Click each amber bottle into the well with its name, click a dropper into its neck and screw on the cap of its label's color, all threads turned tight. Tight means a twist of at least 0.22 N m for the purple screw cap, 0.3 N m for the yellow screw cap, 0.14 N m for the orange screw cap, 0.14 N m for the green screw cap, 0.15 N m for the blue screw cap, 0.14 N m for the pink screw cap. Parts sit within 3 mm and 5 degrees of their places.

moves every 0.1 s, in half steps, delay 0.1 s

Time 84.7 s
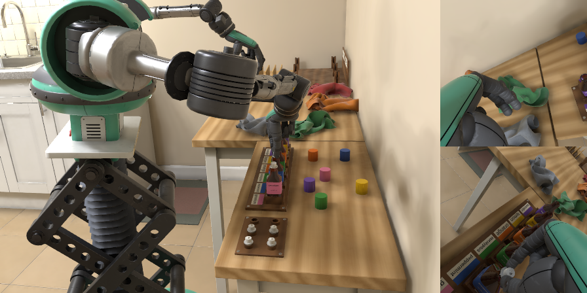C521 R529602507500600500490500600002t515535624i516559626m507545565r490542558l478541553e498536410 L518567600500600499400500490043t515482625i524424626m507424625r490460566l479461560e417521636

R500518500
R500518500
R500514498
R500504498
R500496498
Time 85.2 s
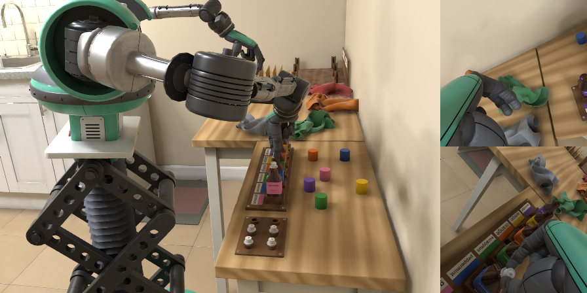C521 R529603507501600500490500600002t515535624i516558625m507545565r490542558l478541553e498536410 L518567599500600499400500490043t515482625i524424626m507424625r490460566l479461560e417521636

R500494500
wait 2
R500496500
hold
Rt500504499i500496499
Rt499500500i500499500
Rt500499500i500501500
Rt500498500i500502500
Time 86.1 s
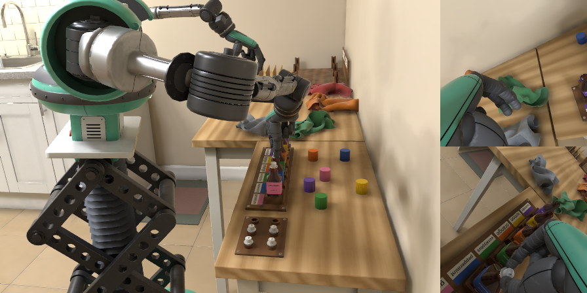C521 R529602507500600500490500600003t515534625i516559626m507545565r490542558l478541553e498536410 L518567600500600499400500490043t515482625i524424626m507424625r490460566l479461560e417521636

Rt500498500i500502500
Rt500497500i499503500
Rt500496500i499504500m500499503r500500502l500499502
Rm500499505r500498503l500499504
Rm500501504r501497504
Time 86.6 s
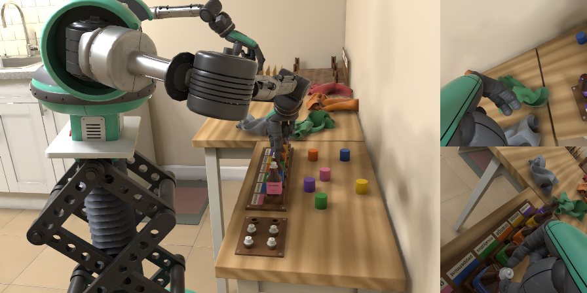C521 R529602507500600500490500600009t515530625i515563626m507544567r490541559l478540554e498536410 L518567600500600499400500490043t515482625i524424626m507424625r490460566l479461560e417521636

Rm499501504r500498503l500500503
Rm499500502r500500502
Rm500500502r500500502l500500502
Rm500500502r500500502
Rr500500502
Rr500501501
Rm500499501r500501502l501499501
Rr500501501
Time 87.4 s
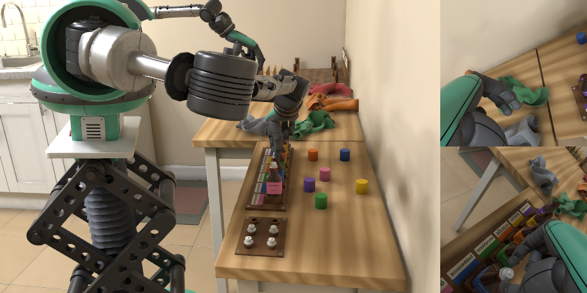C521 R529602507500600500490500600011t515529625i515565626m506544573r490540565l478540559e498536410 L518567600500600499400500490043t515482625i524424626m507424625r490460566l479461560e417521636

R500496500t500499500i500501500m500499501
R500484500m500500501
R500468494
R495462472e483478474
R491468446
R486480416
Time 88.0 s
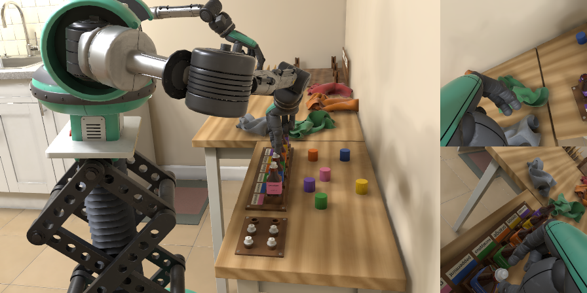C521 R529597505500600500490500600012t515528625i515566626m506544574r490540566l479539559e496534408 L518568600500600499400500490043t515482625i524424626m507424625r490460566l479461560e417521636

R484492396
R482504382
R481514380
R481524380
R482536384
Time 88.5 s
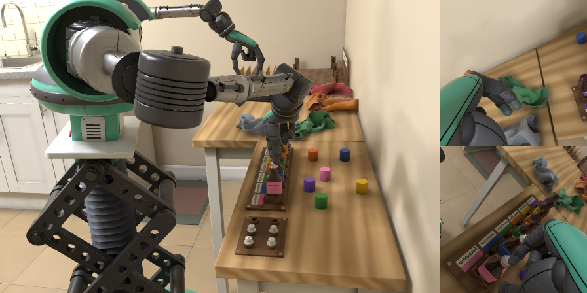C521 R525596480501600501490499600012t515528625i515566626m506544574r490540566l479539559e479532392 L518567599500600499400500490043t515482625i524424626m507424625r490460566l479461560e417521636

R484550394
R486560408498500500500
R491564434
R493562456
R498552478
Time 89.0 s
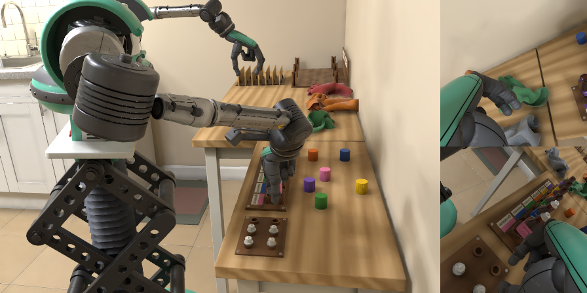C521 R521608456500600501490499600012t515528625i515566626m506544574r490540566l479539559e464532385 L518567600500600499400500490043t515482625i524424626m507424625r490460566l479461560e417521636

R500540490e510502504
R500522498
hold
hold
hold
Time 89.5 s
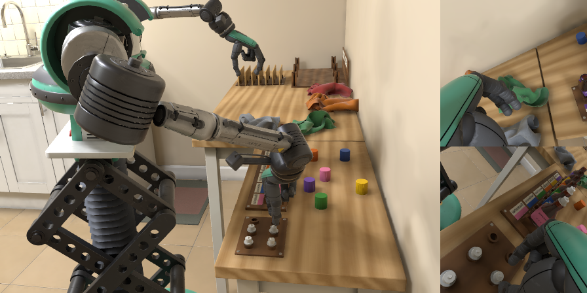C521 R521616453500600500490500600012t515528625i515566626m506544574r490540566l479539559e465533385 L518567600500600499400500490043t515482625i524424626m507424625r490460566l479461560e417521636

hold
R500516500
R498530500
R498536500
R498530500
R500518500
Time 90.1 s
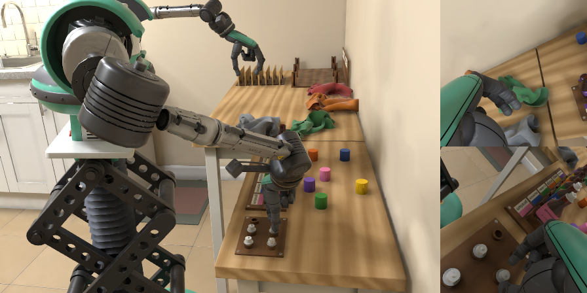C521 R520621453500600500490500600012t515528625i515566626m506544574r490540566l479539559e467534386 L518567600500600499400500490043t515482625i524424626m507424625r490460566l479461560e417521636

hold
hold
Rt500504500i500495500
Rt501506500i501493500
Rt501506500i501493500
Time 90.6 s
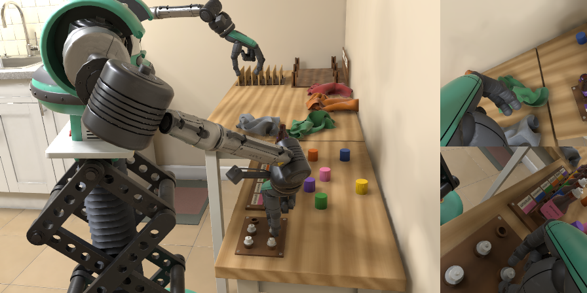C521 R520623453500600500490500600010t515529625i515564626m506544574r490540566l479539559e467535386 L518567600500600499400500490043t515482625i524424626m507424625r490460566l479461560e417521636

Rt500506500i501493500
Rt500502499i500497499
Rt500506498i501493497m500500499r500500499l500500499
Rt500508497i501492497m500500497r500500497l500500497
Ri501492498
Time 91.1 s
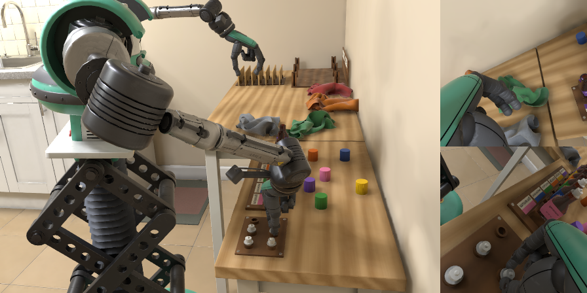C521 R521623453500600500490500600002t515534624i516558625m506544574r490540565l479539559e467535386 L518567600500600499400500490043t515482625i524424626m507424625r490460566l479461560e417521636

Rt501507498m500500497r500500497
Rm500500497r500500497l501501498
Rm500500497l501501498
Rm500500497r500500497l501501498
R500490500m500500497l500500498
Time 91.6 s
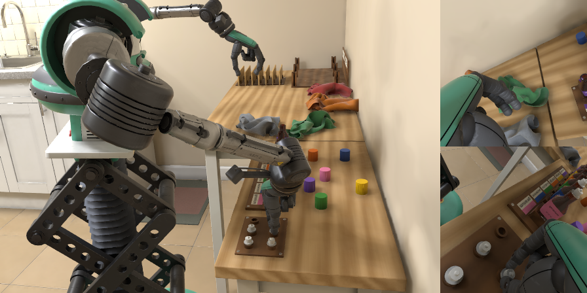C521 R520623453500600500490500600002t515534624i516557626m506544569r490540561l479540555e467535386 L518567600500600499400500490043t515482625i524424626m507424625r490460566l479461560e417521636

R500474500
R502450504m500500497r500501498l500501498
R502430512
R505414532
R507408558r499502499
